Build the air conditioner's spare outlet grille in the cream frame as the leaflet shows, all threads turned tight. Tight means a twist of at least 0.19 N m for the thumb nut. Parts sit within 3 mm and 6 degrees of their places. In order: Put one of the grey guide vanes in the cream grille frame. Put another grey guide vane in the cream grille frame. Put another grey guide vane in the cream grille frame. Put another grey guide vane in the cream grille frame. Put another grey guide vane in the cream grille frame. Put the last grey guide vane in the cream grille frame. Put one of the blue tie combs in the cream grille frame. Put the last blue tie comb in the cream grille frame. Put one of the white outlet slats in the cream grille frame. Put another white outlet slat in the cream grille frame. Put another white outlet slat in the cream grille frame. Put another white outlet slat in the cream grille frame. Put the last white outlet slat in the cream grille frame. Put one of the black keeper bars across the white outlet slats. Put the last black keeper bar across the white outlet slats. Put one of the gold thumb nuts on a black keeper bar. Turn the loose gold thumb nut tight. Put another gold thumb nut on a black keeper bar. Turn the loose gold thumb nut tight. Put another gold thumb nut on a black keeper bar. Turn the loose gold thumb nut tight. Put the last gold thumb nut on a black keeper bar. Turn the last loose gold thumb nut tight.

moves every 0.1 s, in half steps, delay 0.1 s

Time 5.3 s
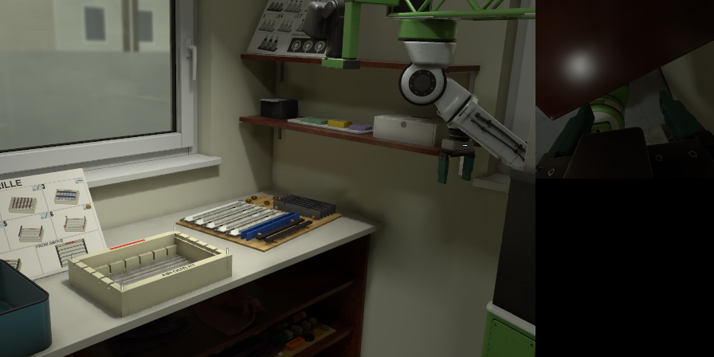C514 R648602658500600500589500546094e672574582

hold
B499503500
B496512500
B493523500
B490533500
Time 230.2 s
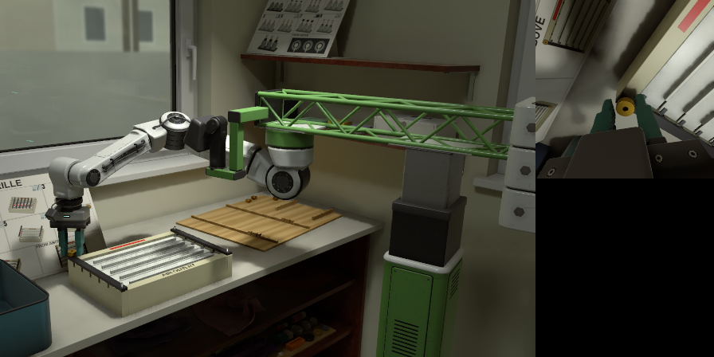C514 R367648605500600500600500500031e431568660

R500502500500388500500e498518512
R502500501500386500500
R500498500500386500500e497522510
R500500500500386500500e498520509
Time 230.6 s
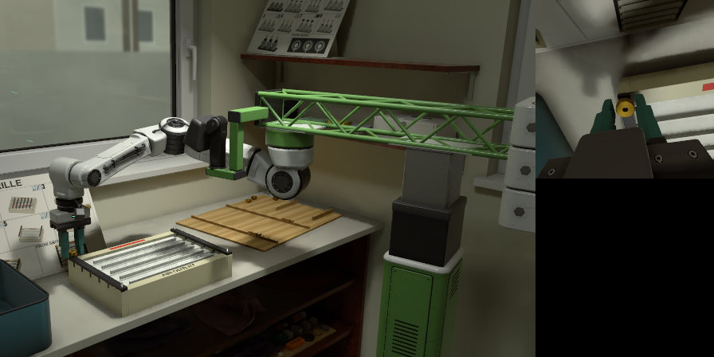C514 R368648605500600500570500571031e430573662

R500500500500386500500
R500500500500386500500e498518506
R500500500500386500500
R500498500500386500500e499512504
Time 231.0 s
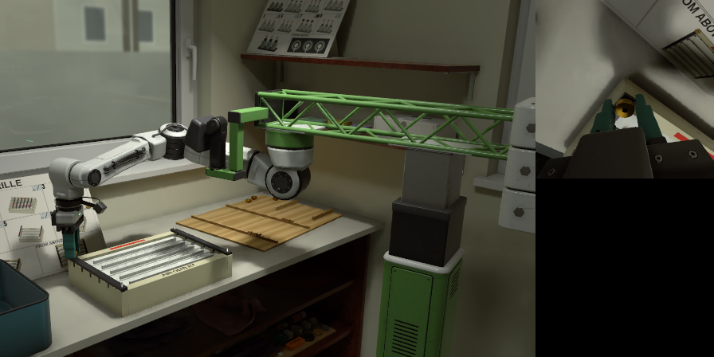C514 R367648605500600500485500599031e429577664

R502500501500388500500
R500500500500388500500e499514504
R500500500500386500500
R501498498502386501500e499510502
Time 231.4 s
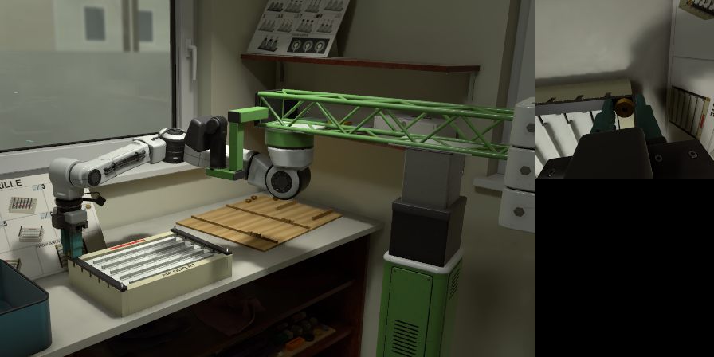C514 R367648605500600500417501556031e429581665

R502500501502386501500
R500498500500386500500e499512502
R500500500500386500500
R500500500500386500500e499510502
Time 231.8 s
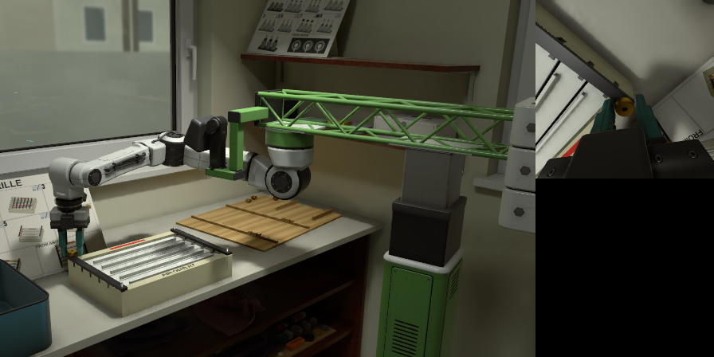C514 R367648605500600500403500477031e429584666

R500500500500386500500
R500498500500388500500e500510503
R501500498500388500500e502510504
R500500500500386500500e502508504
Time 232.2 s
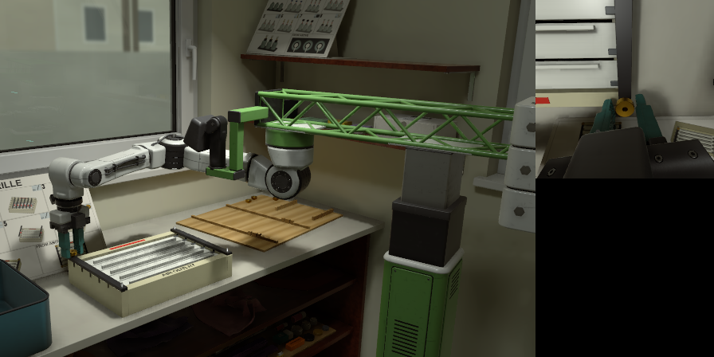C514 R367648605500600500451500413031e428586666

R500500500500386500500
R500498500500386500500e502508504
R500498500500386500500
R500500500500414500500e502502501
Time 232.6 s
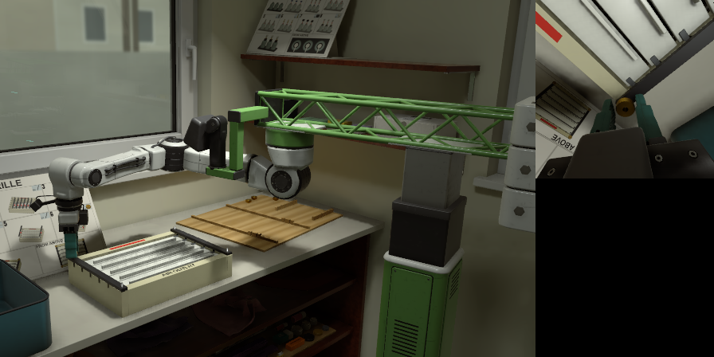C514 R367648605500600500531500405031e428588666

R501502498500460500500
hold
R500498500500500500489
hold
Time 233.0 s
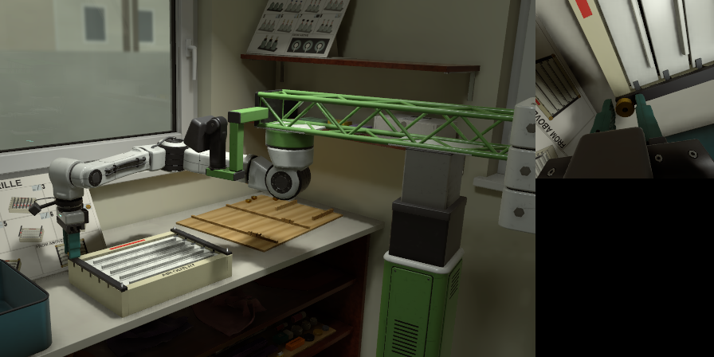C514 R368648605500600500557500418031e428588666

hold
hold
hold
hold
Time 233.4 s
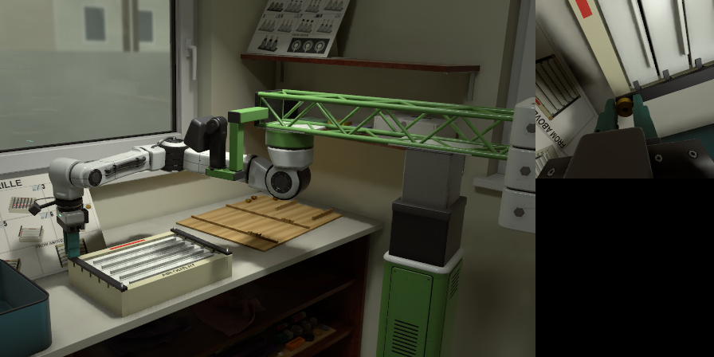C514 R368648605500600500557500417024e428588666

R500498500500500500496
R500498500500528500500
R500500500500574500500e502494501
R500500500500604500500
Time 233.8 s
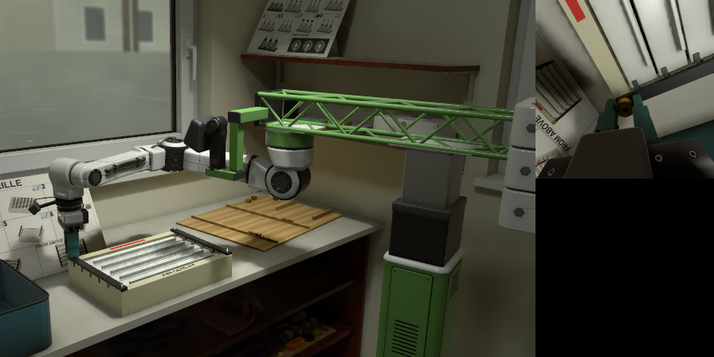C514 R368648605500600500544500410024e428589666

R500500500500612500500e500490497
R500500500500614500500
R500500500500614500500e500488497
R500500500500614500500
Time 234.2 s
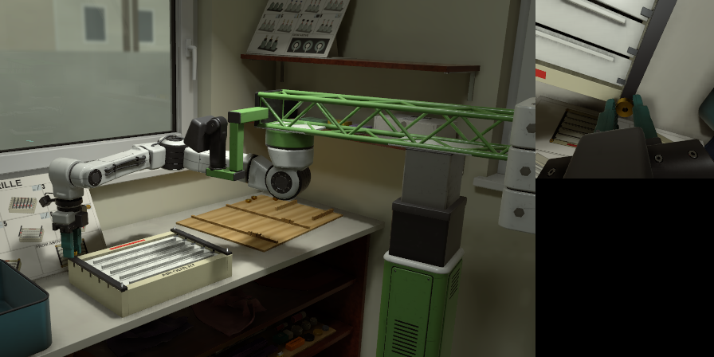C514 R367648605500600500465500406024e428587666

R500500500500614500500
R500500500500614500500e501488498
R500500500500614500500
R500500500500614500500e499484494
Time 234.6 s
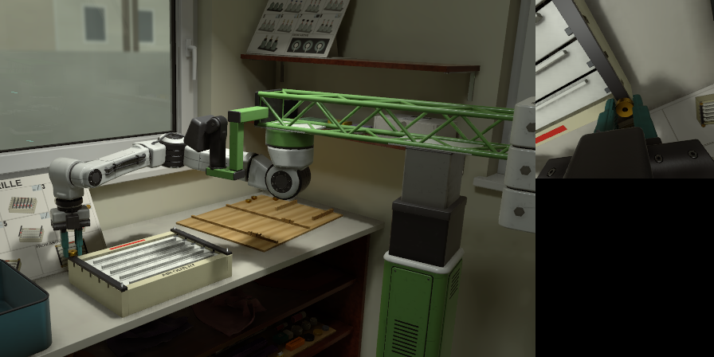C514 R368648605500600500407500463024e429585666

R500500500500612500500
R500500500500612500500e499486494
R500500500500614500500
R500500500500614500500e501486496
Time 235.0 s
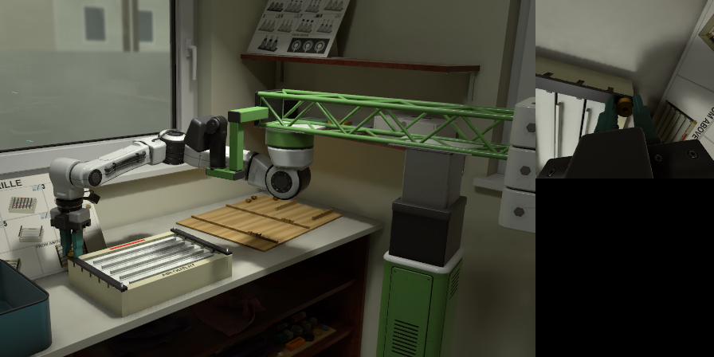C514 R368648605500600500409500543024e429582665

R498500499500614500500
R498500499500614500500e502484494
R500500500500614500500
R500500500500614500500e504482495
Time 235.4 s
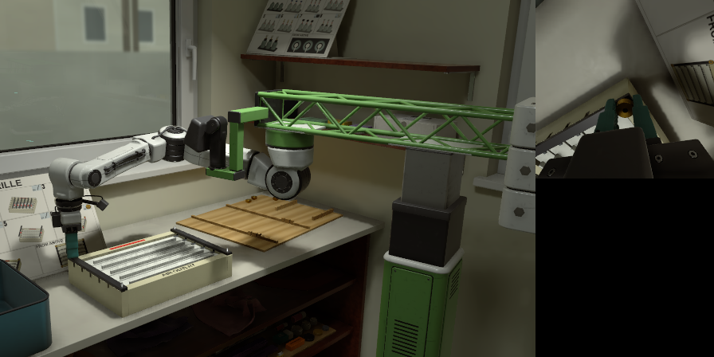C514 R367648605500600500470500595024e429579664

R500500500498614499500
R500500500500614500500e504482495
R500500500500614500500e505474491
R500500500500614500500
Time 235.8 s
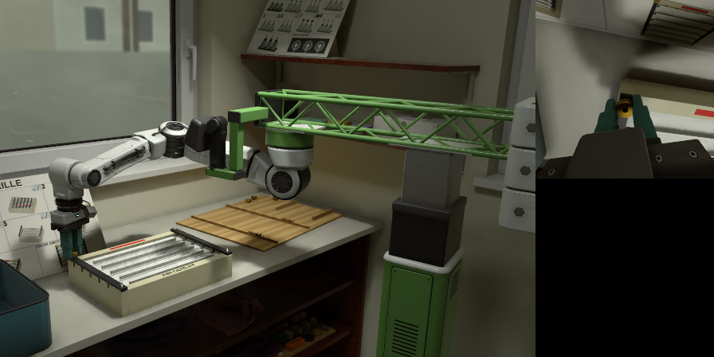C514 R367648605500600500550500586024e430576663

R500500500500614500500
R500500500500614500500e505478491
R500500500500612500500
R500500500500584500500
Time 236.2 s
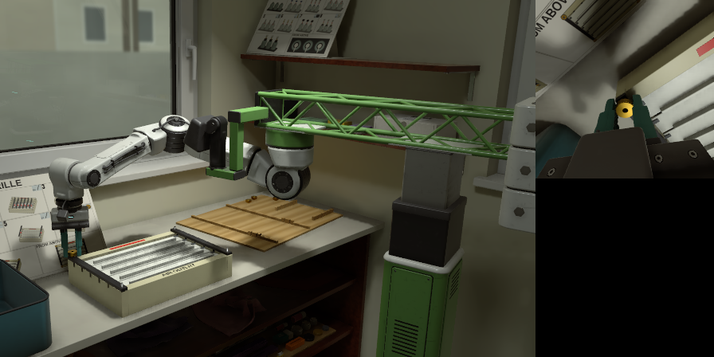C514 R368648605500600500598500521024e430571661

R498500499500540500500
hold
hold
R500500500500500500500
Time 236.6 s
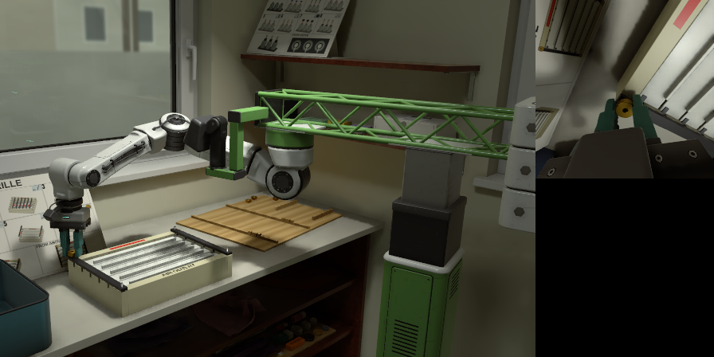C514 R368648605500600500600500494024e431569660

hold
hold
hold
hold
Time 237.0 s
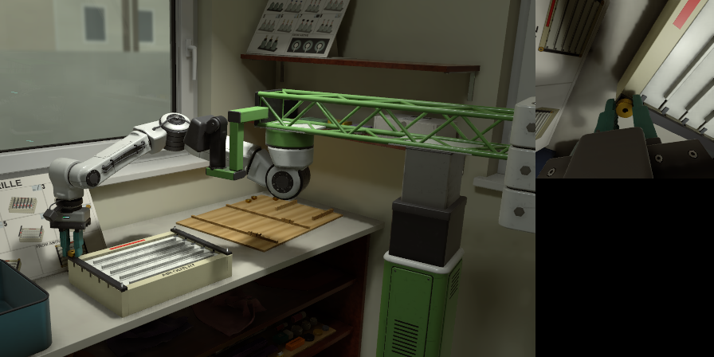C514 R368648605500600500600500493024e431569660

hold
hold
hold
R500500500500500500510
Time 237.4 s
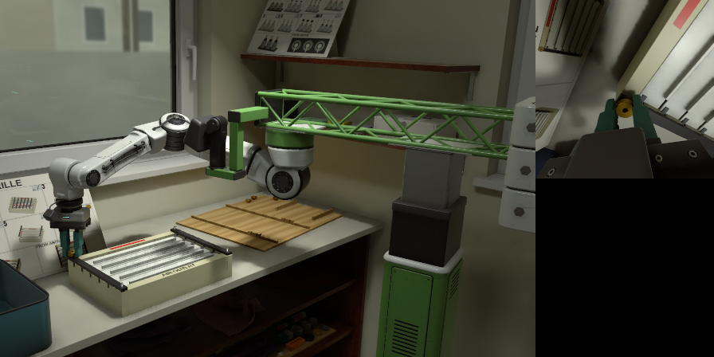C514 R368648605500600500600500493024e431569660

R500500500500500500507
hold
hold
hold
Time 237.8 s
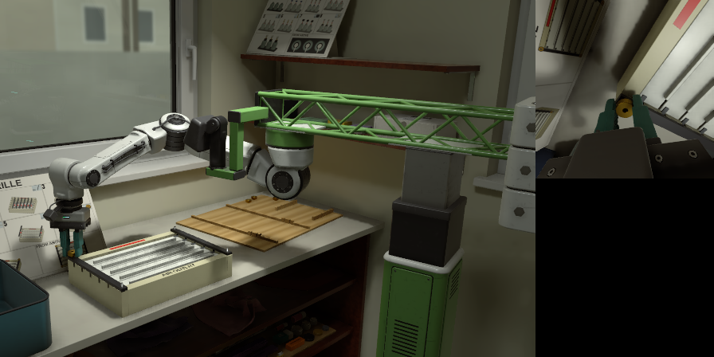C514 R368648605500600500600500493024e431569660

hold
hold
R500498500499468502500
R500498500499422502500e497512508
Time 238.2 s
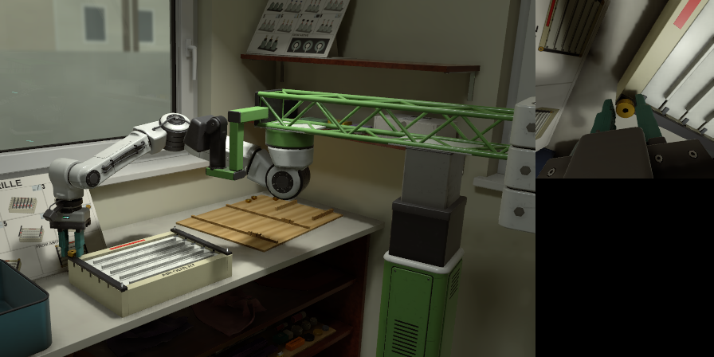C514 R368648605500600500600500496031e430570660

R500500500500394500500
R500500500502388501500
R500500500500386500500e497520508
R501498498500386500500
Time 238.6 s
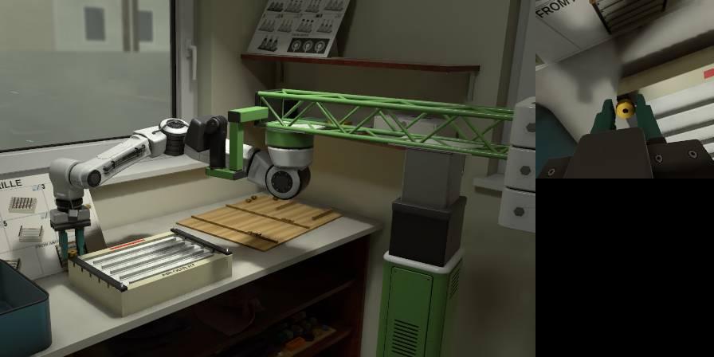C514 R367648605500600500576500565031e430574663

R501498498500386500500e498516506
R500500500500386500500
R500500500500388500500e499518507
R500500500500388500500
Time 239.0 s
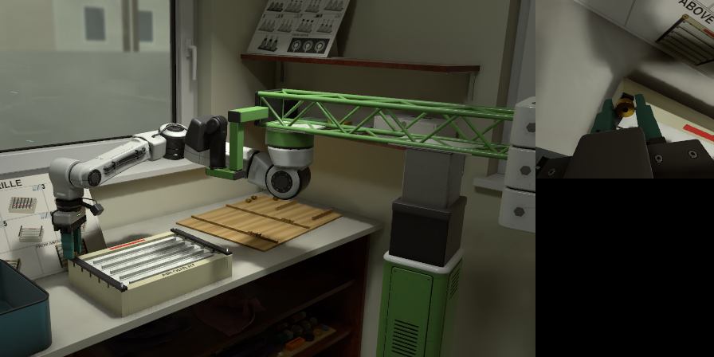C514 R368648605500600500514500599031e429577664

R502498501500386500500e499512504
R500500500500386500500
R500500500502386501500e499510502
R500500500500386500500
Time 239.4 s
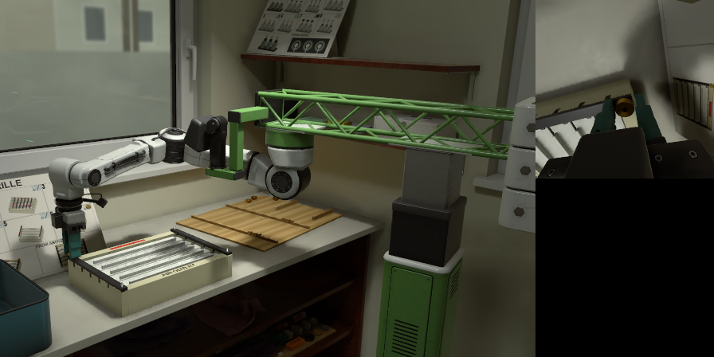C514 R368648605500600500429500570031e429581665

R500498500500386500500e501514506
R502500501500388500500
R501500498500388500500e500510503
R500500500500386500500
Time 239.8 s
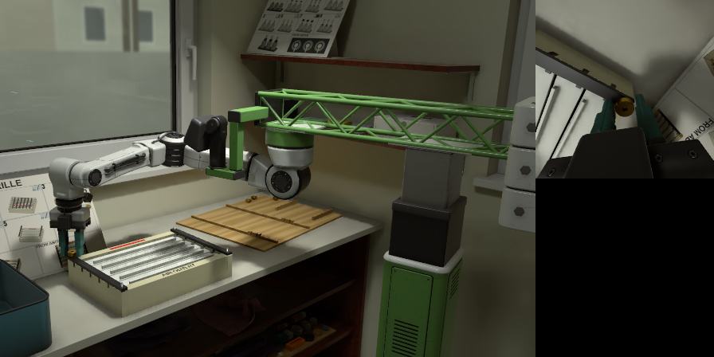C514 R368648605500600500400500506031e429584666

R500498500500386500500e498506499
R500500500500386500500
R500500500499386502500e499506502
R500500500499386502500
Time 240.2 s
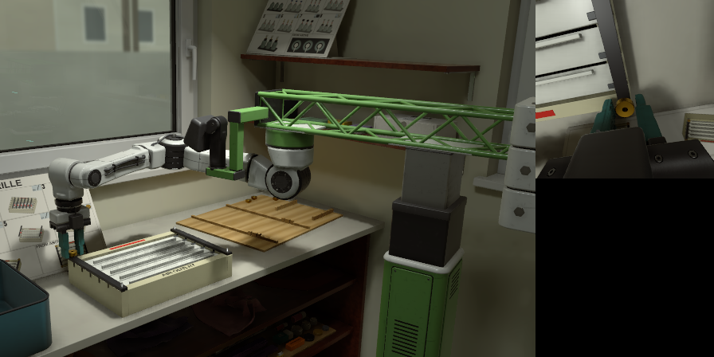C514 R367648605500600500436500423031e428586666

R500498500502386501500
R501500498502386501500e500508503
R501498498500388500500
R500500500500390500500e498502499
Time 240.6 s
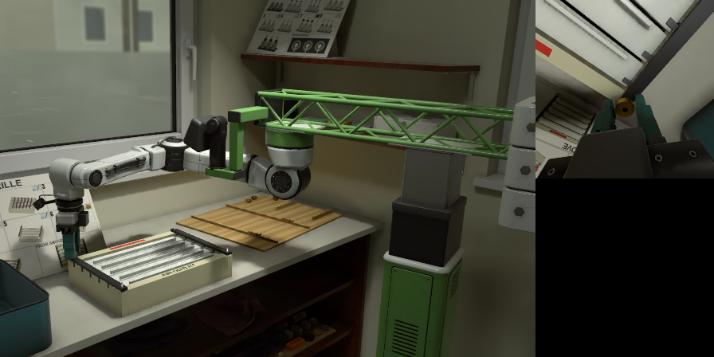C514 R367648605499600500503500400031e428588666

R500502500500420500500
R500498500500462500500
hold
R500498500500500500489
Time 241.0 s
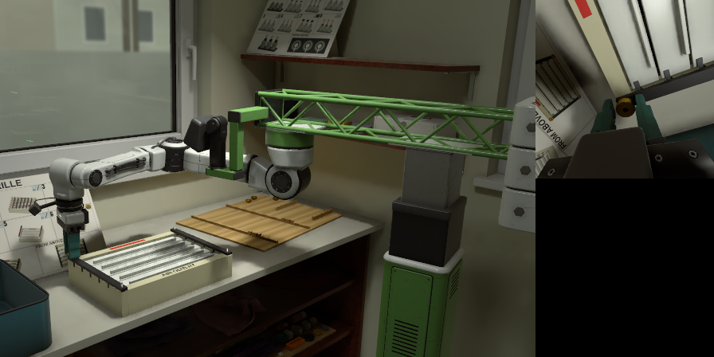C514 R367648605500600500556500417031e428589666

hold
hold
hold
hold
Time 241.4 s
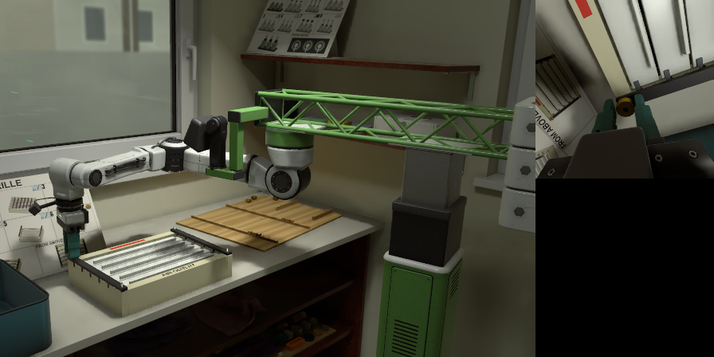C514 R367648605500600500556500417025e428589666

hold
R500500500500502500500
R500500500500532500500
R500500500500576500500e502498501
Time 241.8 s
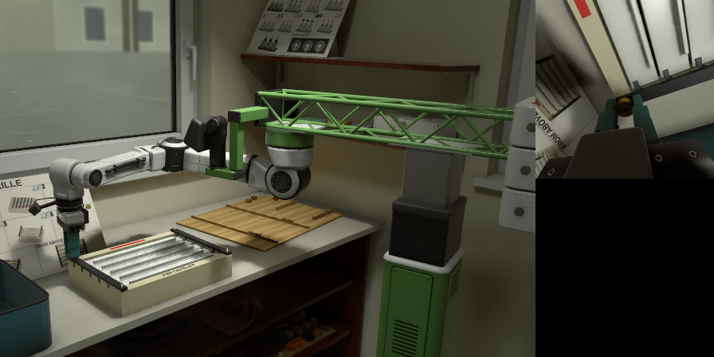C514 R367648605500600500554500416024e428589666

R500500500500606500500e500492497
R500500500500614500500
R500500500500614500500e500490497
R500500500500612500500
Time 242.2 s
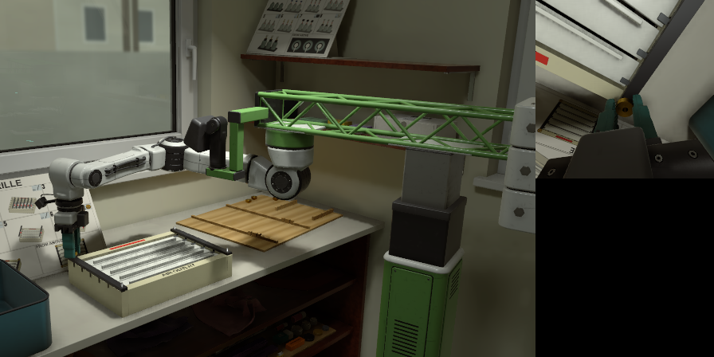C514 R367648605500600500482500402024e428588666

R500500500500612500500e501488498
R500500500500614500500
R500500500500614500500e501490498
R500500500500614500500
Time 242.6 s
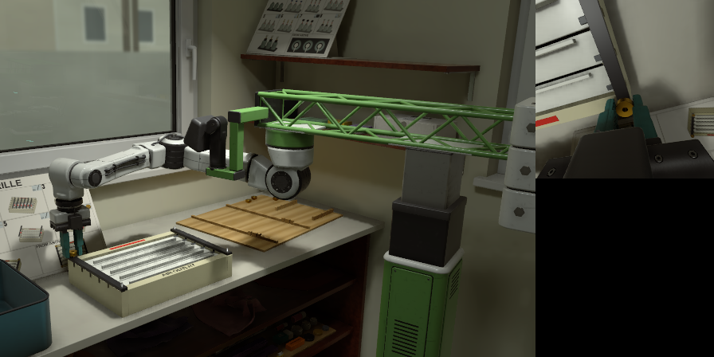C514 R368648605500600500416500446024e428586666

R500500500500614500500e501488498
R500500500500614500500
R500500500500614500500e503486500
R500500500500614500500
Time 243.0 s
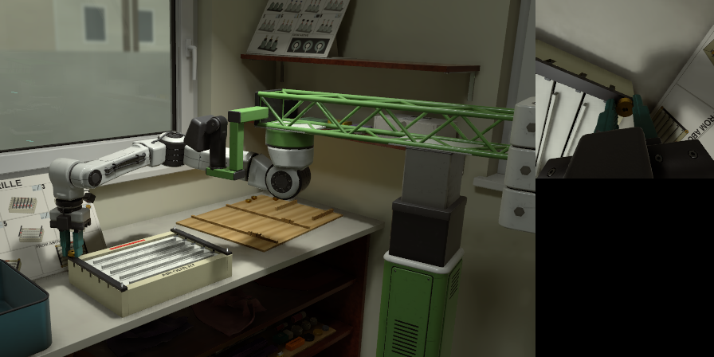C514 R368648605500600500403500526024e429584666

R500500500500614500500e501484496
R498500499500614500500
R498500499500614500500e501484493
R500500500500614500500
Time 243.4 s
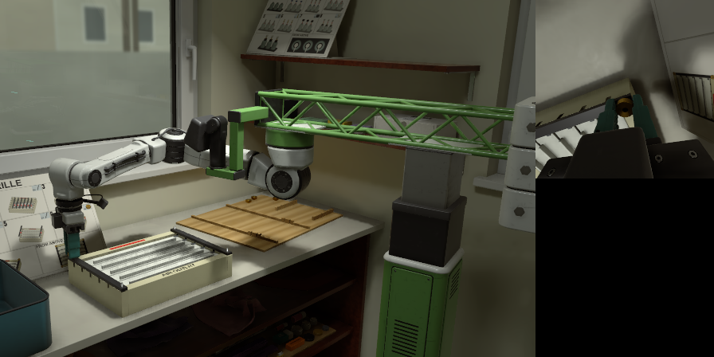C514 R368648605500600500454500589024e429581665

R502500501500612500500e502482497
R502500501500612500500
R500500500500614500500e503478492
R500500500500614500500
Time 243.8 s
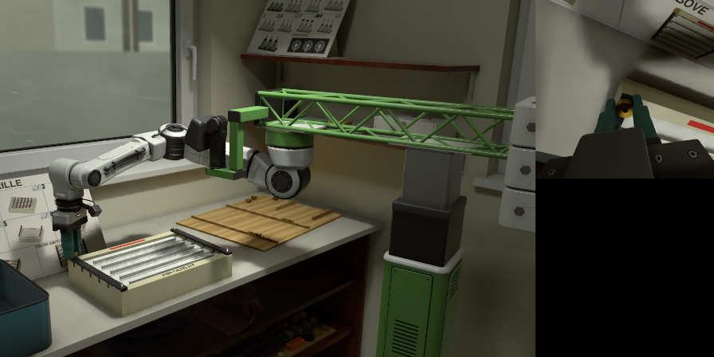C514 R367648605500600500533500594024e429578664

R501500498500614500500e503480492
R501500498500614500500
R501500498500614500500e503478490
R500500500500612500500
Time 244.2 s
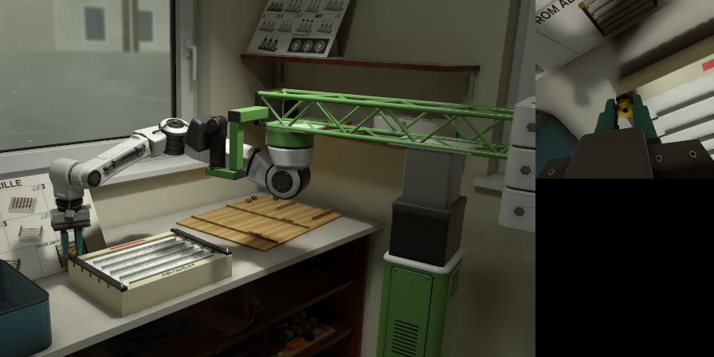C514 R368648605500600500592500539024e430573662

R500500500500580500500
R500500500500536500500
hold
hold
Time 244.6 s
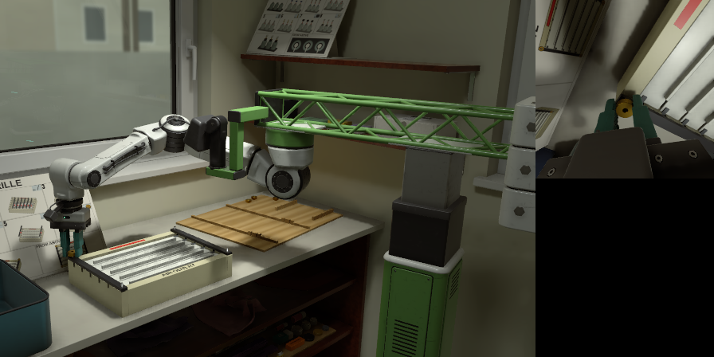C514 R368648605500600500600500494024e430571661

R498500499500500500510
R498500499500500500507
hold
hold
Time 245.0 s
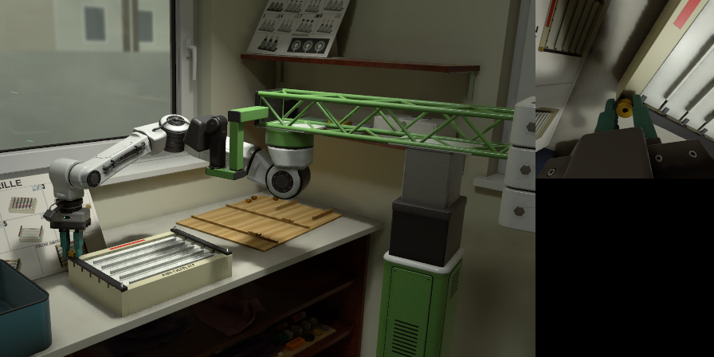C514 R368648605500600500600500493024e430571661

hold
hold
hold
R502500501500468500500e500500500
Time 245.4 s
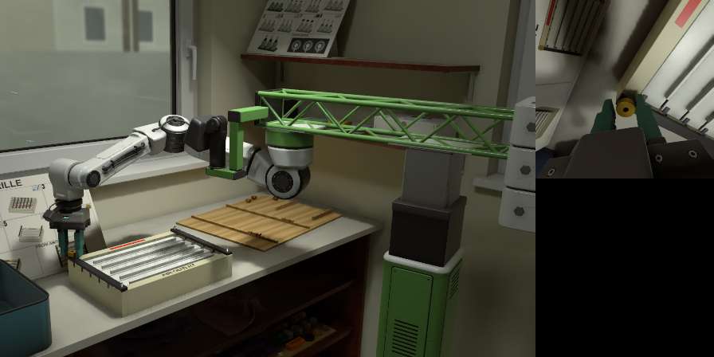C514 R367649605500600500600500493031e430571661

R502500501500422500500
R500498500500394500500e498520512
R500500500500388500500
R500498500500386500500e498518509
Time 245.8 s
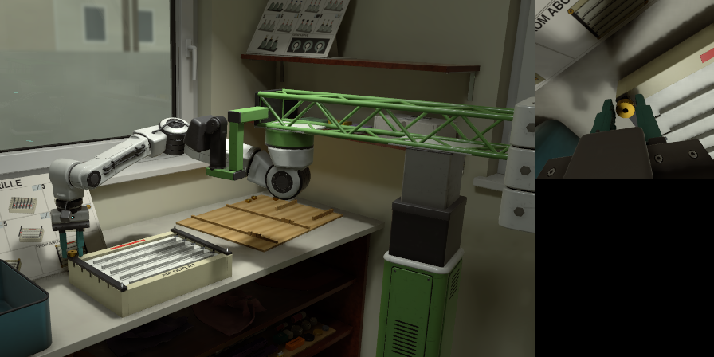C514 R367649605500600500588500548031e430573662

R503500500500386500500
R501498498500386500500e498516506
R500500500500386500500
R498498499500386500500e499514504
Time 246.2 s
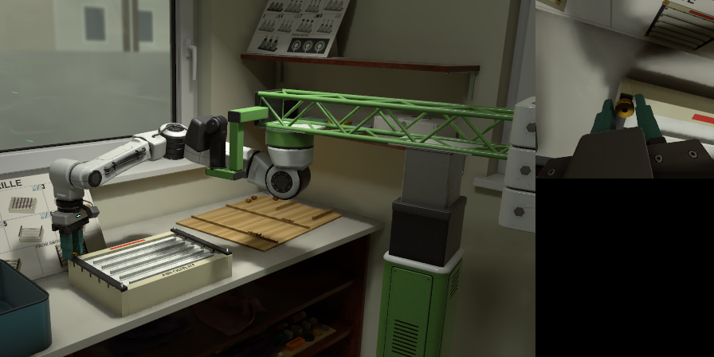C514 R368649605500600500524500597031e429577664

R500500500500386500500
R500500500500386500500e499514504
R502500501500386500500
R502498501500386500500e497510500
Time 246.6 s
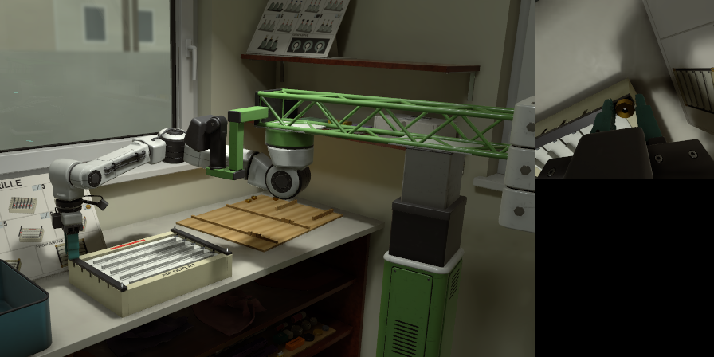C514 R367649605500600500444500583031e429581665

R500500500500386500500
R500500500502386501500e500510503
R500500500500386500500
R500498500500386500500e499512502
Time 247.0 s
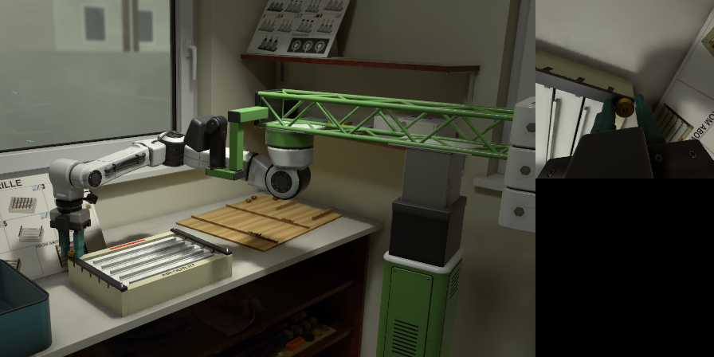C514 R368649605500600500401500515031e429584666

R500500500500386500500
R501498498500386500500e500504500
R500500500500386500500
R500500500499386502500e499506502
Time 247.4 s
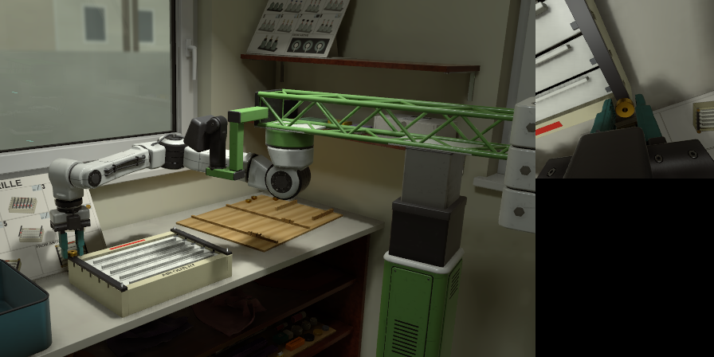C514 R368649605500600500416500446031e428586666

R500500500500386500500
R501498498502386501500
R501500498500386500500e502508504
R500500500500388500500
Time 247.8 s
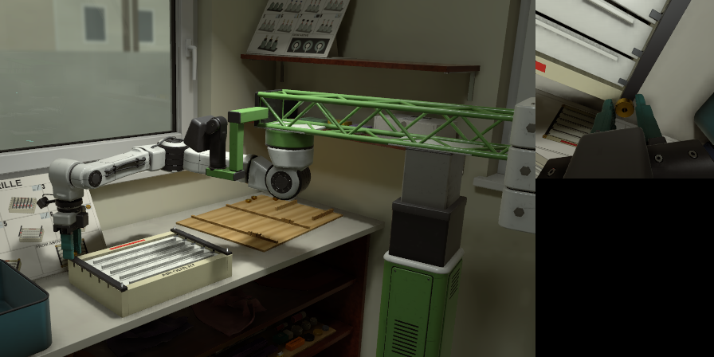C514 R368649605500600500494500400031e428588666

R500500500500388500500e502506504
R500500500500418500500
R500498500500464500500
hold
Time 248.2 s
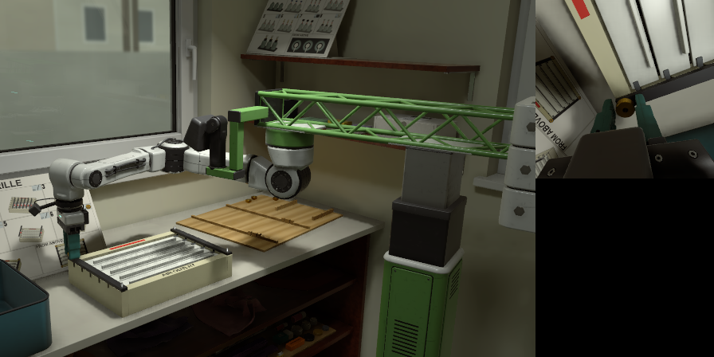C514 R367649605500600500557500418031e428589666

R500498500500500500489
hold
hold
hold
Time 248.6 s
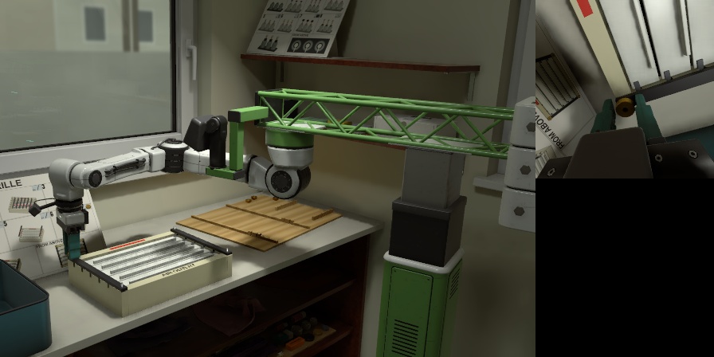C514 R367649605500600500557500418031e428590666

hold
hold
hold
R502500501500532500500
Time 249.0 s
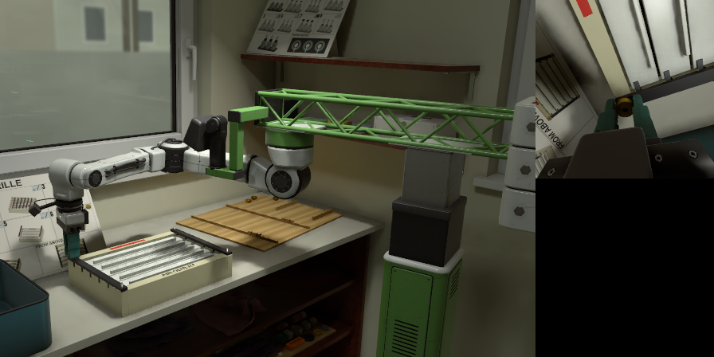C514 R367649605500600500557500418024e428590666

R502500501500578500500e502492501
R502500501500606500500
R500500500500614500500e500490497
R500500500500614500500
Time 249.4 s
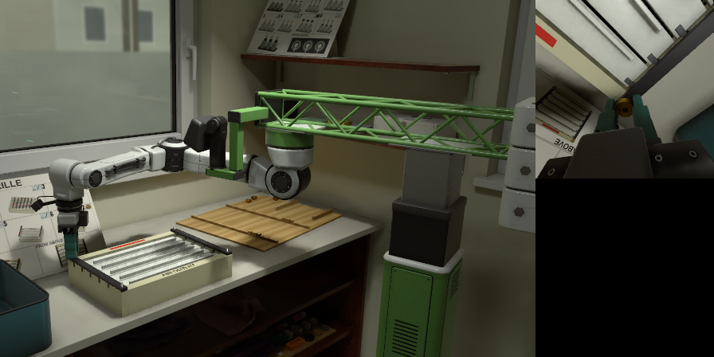C514 R367649605500600500504500400024e428589666

R500500500500614500500e501488498
R500500500500614500500
R500500500500614500500e501488498
R500500500500614500500
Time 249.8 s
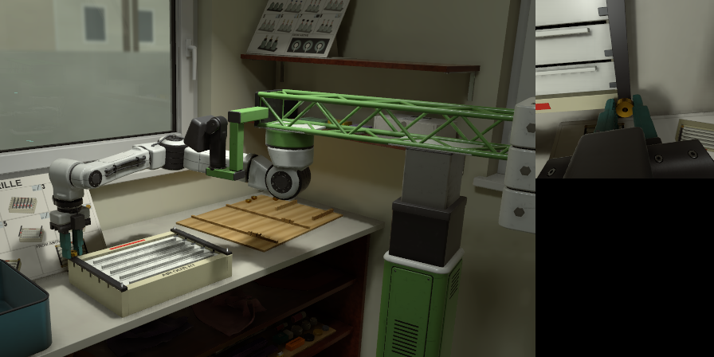C514 R367649605500600500429500429024e428587666

R500500500500614500500e501488498
R500500500500614500500
R500500500500614500500e501490498
R500500500500614500500
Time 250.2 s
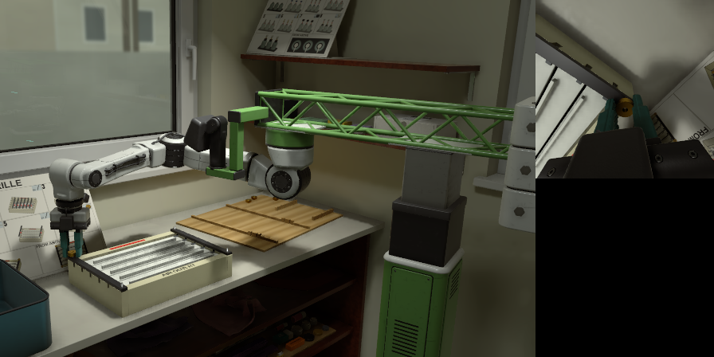C514 R368649605500600500400500504024e429585666

R500500500500614500500e501484496
R498500499500614500500
R498500499500614500500e502486497
R500500500500614500500
